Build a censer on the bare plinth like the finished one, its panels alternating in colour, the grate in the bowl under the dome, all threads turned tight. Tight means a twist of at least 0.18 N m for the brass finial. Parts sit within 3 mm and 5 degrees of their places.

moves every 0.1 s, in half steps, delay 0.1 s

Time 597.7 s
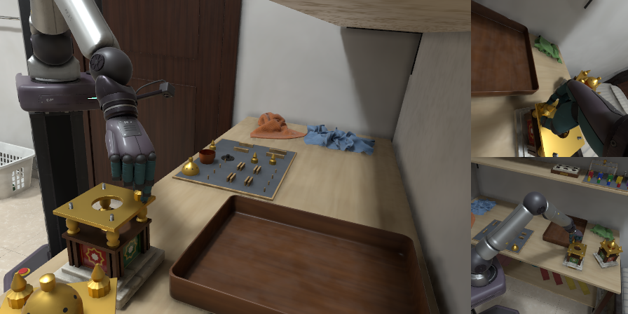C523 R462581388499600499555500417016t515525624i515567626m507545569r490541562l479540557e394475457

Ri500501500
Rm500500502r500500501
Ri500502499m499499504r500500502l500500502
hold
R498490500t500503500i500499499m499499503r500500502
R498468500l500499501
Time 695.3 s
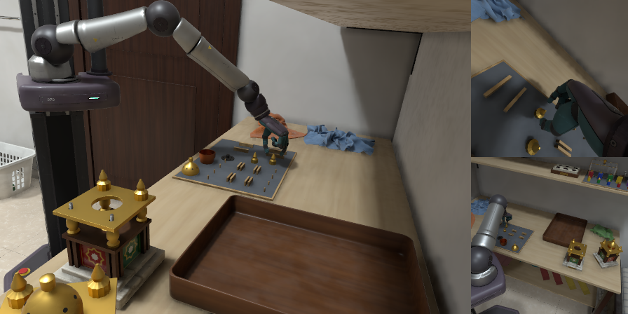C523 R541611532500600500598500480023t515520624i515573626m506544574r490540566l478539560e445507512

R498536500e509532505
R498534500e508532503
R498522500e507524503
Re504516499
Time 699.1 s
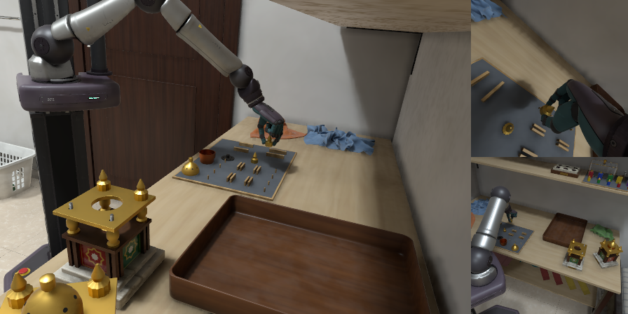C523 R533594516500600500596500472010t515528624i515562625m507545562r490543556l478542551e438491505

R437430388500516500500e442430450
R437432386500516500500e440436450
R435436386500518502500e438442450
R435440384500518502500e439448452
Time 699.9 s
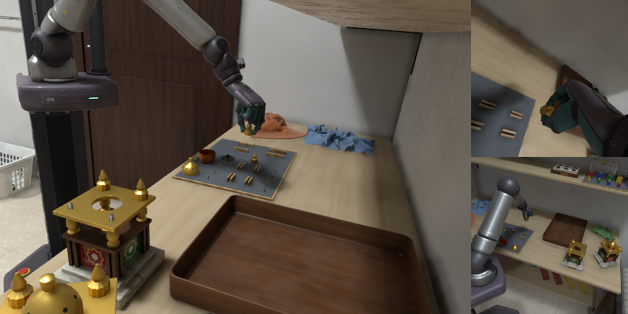C523 R512573476501600500588500453010t515528624i515562625m507545562r490543556l478542551e415468487

R432456378498518500500
R432460378498518500500
R432464378500516500500
R432468376500514500500
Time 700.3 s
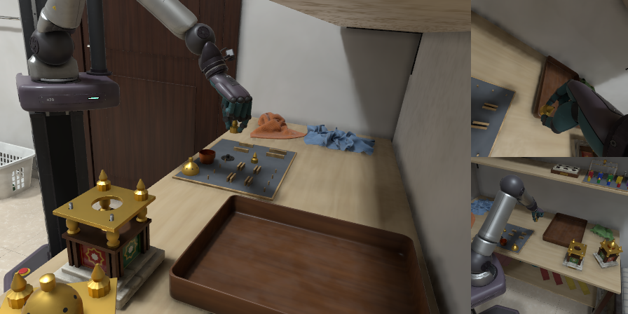C523 R501567456501600500583499445010t515528624i515562625m507545562r490543556l478542551e405464480

R431470375500510500500
R431476373500508502500
R431480375500506500500e438510434
R431484373500506500500
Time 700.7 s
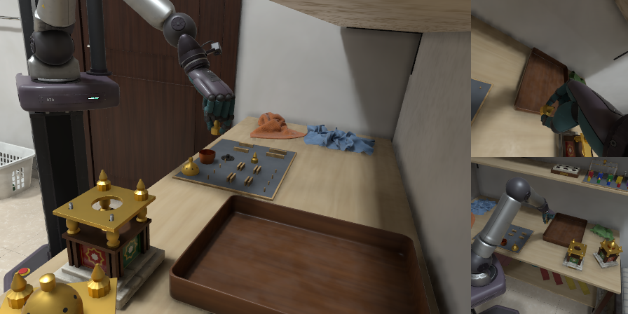C523 R492563437500600500580500441010t515528624i515562625m507545562r490543556l478542551e397463474

R429486373
R429490373500506500500
R429494373
R429500373500506500500
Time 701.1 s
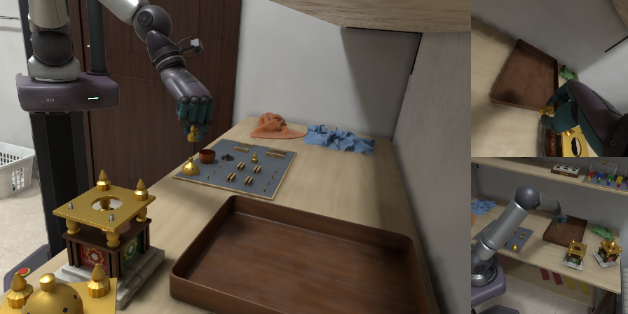C523 R480561414500600500578500438010t515528624i515562625m507545562r490543556l478542551e385467461

R429502373
R429506373500506500500
R431510375e450556434
R431514375500504498500e452562436
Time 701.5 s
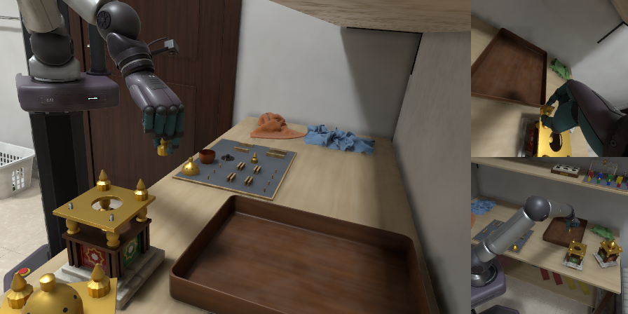C523 R469562392500600500577500436010t515528624i515562625m507545562r490543556l478542551e377474451

R432520376498504498500e457566438
R435524382498506498500
R446536405
R460548431
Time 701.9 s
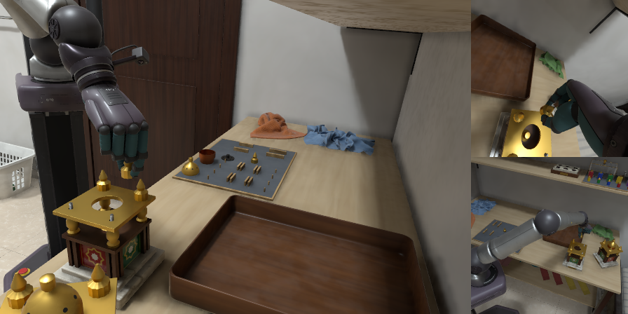C523 R459566375501600500575499434010t515528624i515562625m507545562r490543556l478542551e371482443

R478556463
R490552483
R495536497
hold
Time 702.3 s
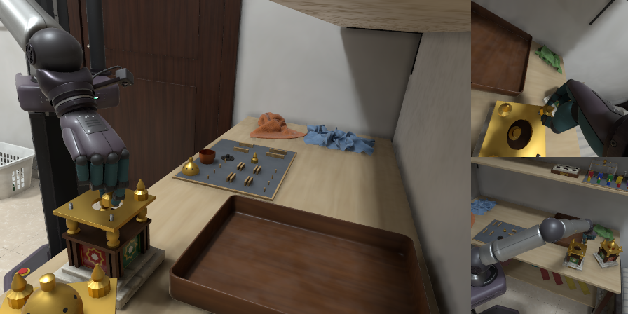C523 R456574368501600500575499434010t515528624i515562625m507545562r490543556l478542551e370490438

R498506502
hold
hold
hold
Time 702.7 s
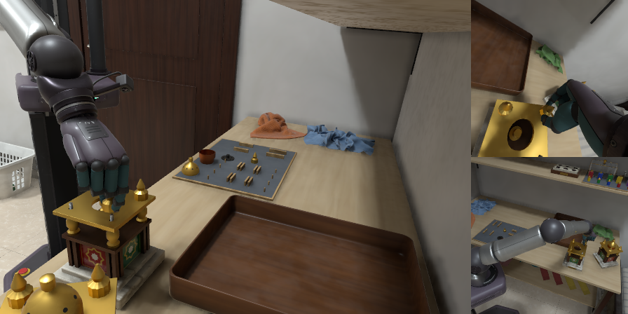C523 R456576368501600499575499434010t515528624i515562625m507545562r490543556l478542551e370491438

hold
hold
hold
R500498502
hold
hold
R498498502
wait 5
R498500502
R496502503
R496506503502500502500
R496510503
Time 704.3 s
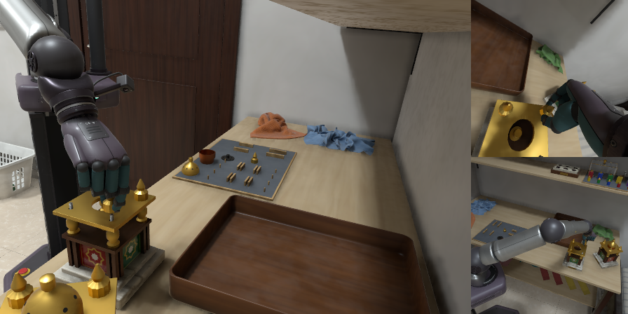C523 R456576368501600499575499434010t515528624i515562625m507545562r490543556l478542551e371491438

R498512500
R498512502500500500500
R498510500
R498510502
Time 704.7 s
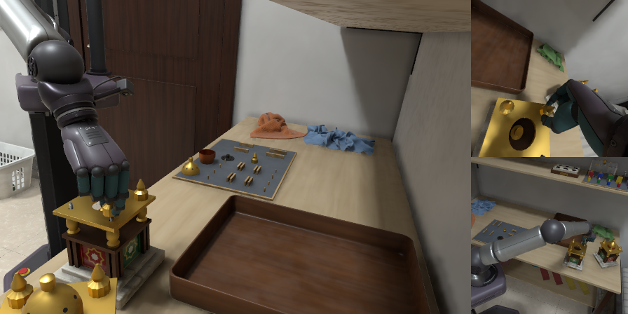C523 R455579368500600500575500434010t515528624i515562625m507545562r490543556l478542551e371492437

R498510502
R498498502
hold
hold
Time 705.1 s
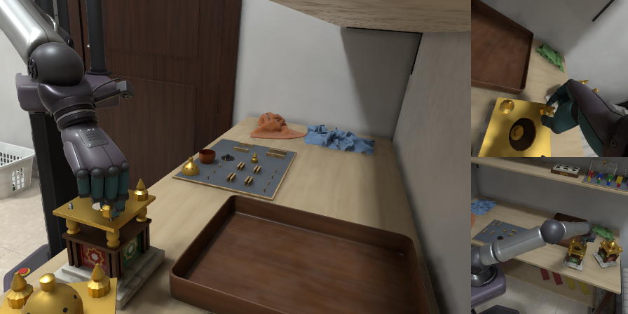C523 R455579368500600500575500434010t515528624i515562625m507545562r490543556l478542551e371492437

hold
hold
hold
R500492502
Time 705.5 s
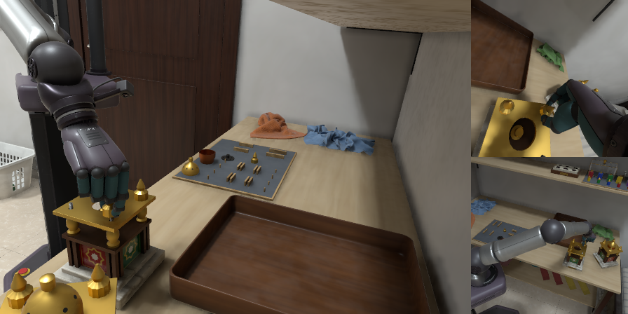C523 R455579368500600500575500434010t515528624i515562625m507545562r490543556l478542551e371492437

R500486502
R500484502
hold
hold
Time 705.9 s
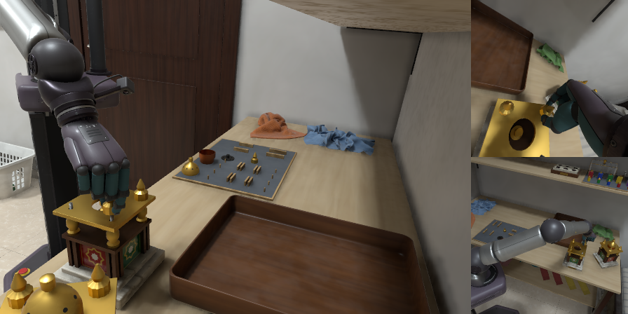C523 R456577368500600500575500434011t515528624i515562625m507545562r490543556l478542551e371491438

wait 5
R498500500
R498504500
R498508500498500498500
R498510500
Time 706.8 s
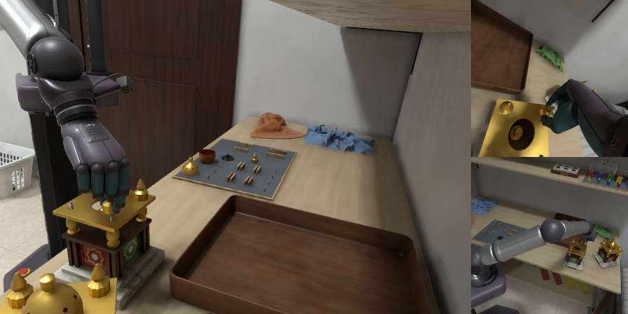C523 R456577368500600500575500434011t515528624i515562625m507545562r490543556l478542551e371491438

R498510502
R498508500
R500510502
R498510502
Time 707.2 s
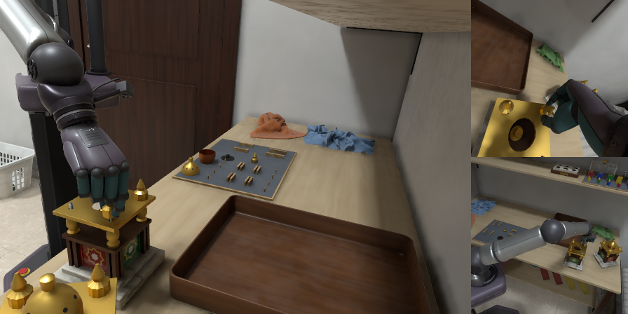C523 R456579368501600499575499434010t515528624i515562625m507545562r490543556l478542551e371492437

R498512502
hold
hold
Rt501511497
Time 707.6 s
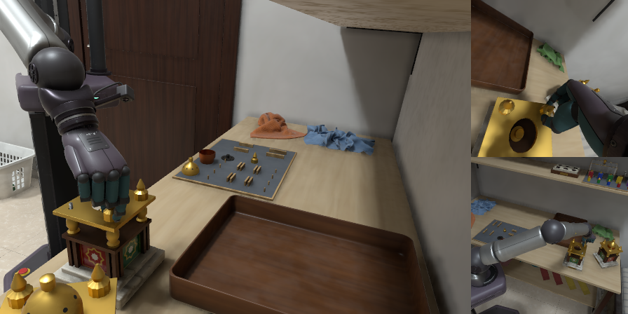C523 R456580368501600499575499434010t515529624i515563625m507545562r490543556l478542551e371492437

Rt500500499i500500499m500500502r500500501l500500501
Rt499495500i500505500r500499502l500499502
Rt496496500i504504500m500500503r500499503
Rt490499500i509501500l501499502
Rt486504500i513496500m500499502r500500502l501500502
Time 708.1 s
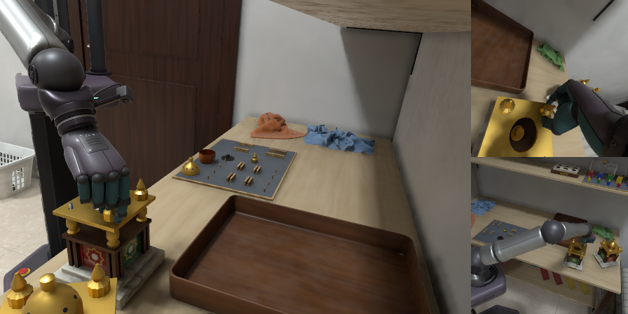C523 R455581368501600500575499434016t513525623i517567625m507545565r490542558l478541553e371493437

Rt487507500i512493500m500499502r500500502
Rt494508500i506492500
Rt503510500i498490499m500500502l500500501
Rt509512499i493487497r500500501
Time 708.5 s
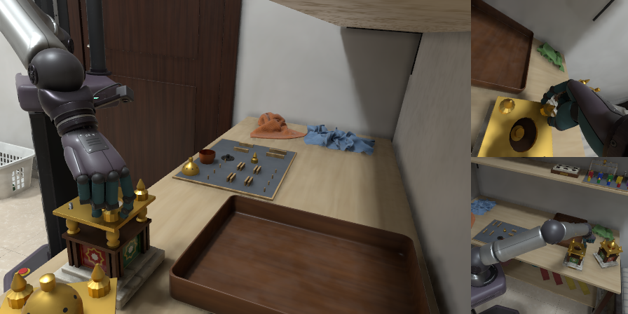C523 R455581368501600499575499434004t499532624i530559625m507544567r490542560l478541554e371493437

Rt512508500
Ri495491496
Rt510507499i495491496
Rt510507498i494491496
